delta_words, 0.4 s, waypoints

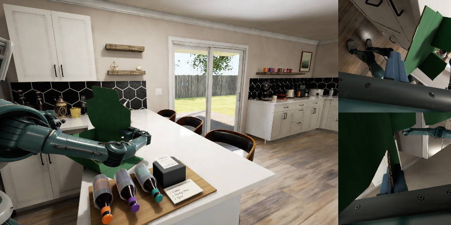R -322 315 974, -87 -10 48, -49 2 -87, 3. L -825 400 1134, 62 70 -35, 62 -71 -33, 0. Base. Camera 466, 0 20 98, 100 1 0

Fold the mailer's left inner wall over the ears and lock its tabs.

R right 2 up 3 near 1 tipaway 1 tipleft 2 close 2 L right 50 down 36 near 28 tipaway 0 B500500500
